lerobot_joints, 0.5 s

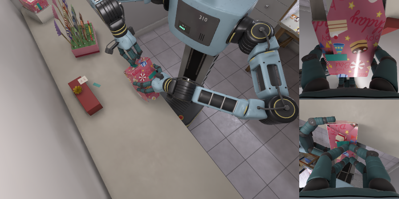R joints 86 49 -65 116 -71 97 -22, 386 -109 1116, -9 29 -95, 3 -95 -29, 0, tips 19 -7 131, 19 6 130, -19 7 131, -19 -6 131. L joints 72 51 -80 121 -71 38 53, 395 -31 1053, 0 -87 -50, 100 0 0, 111, tips 19 61 131, 19 -67 130, -19 -66 131, -19 61 131. Torso joints 729. Base. Camera 683 261 1680, -31 -30 -90, -67 75 -2
{"right_j1.pos": 86.2, "right_j2.pos": 48.8, "right_j3.pos": -65.3, "right_j4.pos": 116.0, "right_j5.pos": -71.4, "right_j6.pos": 96.5, "right_j7.pos": -22.0, "right_grip.pos": 0, "right_thumb_x.pos": 18.6, "right_thumb_y.pos": -6.9, "right_thumb_z.pos": 130.7, "right_index_x.pos": 18.6, "right_index_y.pos": 6.3, "right_index_z.pos": 130.5, "right_middle_x.pos": -18.6, "right_middle_y.pos": 6.6, "right_middle_z.pos": 130.8, "right_ring_x.pos": -18.6, "right_ring_y.pos": -5.9, "right_ring_z.pos": 130.8, "left_j1.pos": 71.6, "left_j2.pos": 51.3, "left_j3.pos": -80.3, "left_j4.pos": 120.9, "left_j5.pos": -70.8, "left_j6.pos": 37.8, "left_j7.pos": 53.0, "left_grip.pos": 100, "left_thumb_x.pos": 19.2, "left_thumb_y.pos": 60.8, "left_thumb_z.pos": 130.7, "left_index_x.pos": 18.6, "left_index_y.pos": -66.8, "left_index_z.pos": 130.2, "left_middle_x.pos": -18.6, "left_middle_y.pos": -65.9, "left_middle_z.pos": 130.7, "left_ring_x.pos": -18.6, "left_ring_y.pos": 61.2, "left_ring_z.pos": 130.6, "t1.pos": 729.4, "forward.pos": 0.0, "left.pos": 0.0, "turn_left.pos": 0.0}

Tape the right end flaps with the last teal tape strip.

{"right_j1.pos": 84.7, "right_j2.pos": 48.3, "right_j3.pos": -66.5, "right_j4.pos": 116.9, "right_j5.pos": -73.5, "right_j6.pos": 94.7, "right_j7.pos": -21.6, "right_grip.pos": 0, "right_thumb_x.pos": 18.6, "right_thumb_y.pos": -4.7, "right_thumb_z.pos": 129.7, "right_index_x.pos": 18.6, "right_index_y.pos": 2.1, "right_index_z.pos": 128.5, "right_middle_x.pos": -18.6, "right_middle_y.pos": 1.3, "right_middle_z.pos": 128.6, "right_ring_x.pos": -18.6, "right_ring_y.pos": -0.6, "right_ring_z.pos": 128.7, "left_j1.pos": 71.6, "left_j2.pos": 51.3, "left_j3.pos": -80.3, "left_j4.pos": 121.0, "left_j5.pos": -70.8, "left_j6.pos": 37.8, "left_j7.pos": 53.1, "left_grip.pos": 86, "left_thumb_x.pos": 18.3, "left_thumb_y.pos": 34.6, "left_thumb_z.pos": 134.5, "left_index_x.pos": 17.6, "left_index_y.pos": -29.9, "left_index_z.pos": 136.2, "left_middle_x.pos": -19.6, "left_middle_y.pos": -29.0, "left_middle_z.pos": 135.7, "left_ring_x.pos": -19.6, "left_ring_y.pos": 31.2, "left_ring_z.pos": 133.6, "t1.pos": 729.5, "forward.pos": 0.0, "left.pos": 0.0, "turn_left.pos": 0.0}
